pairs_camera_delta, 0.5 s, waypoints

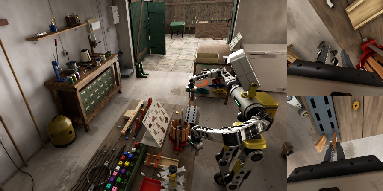R 506 14 1950, 7 86 51, -95 -11 30, 11. L 369 415 1316, 8 86 51, -43 -43 80, 38. Base. Camera 1966, -7 -86 -51

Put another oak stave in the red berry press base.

R: position x=-16 y=+1 z=-89 rotation rx=-0.9 ry=-9.0 rz=-5.2 grip=-11 | L: position x=+0 y=+0 z=+0
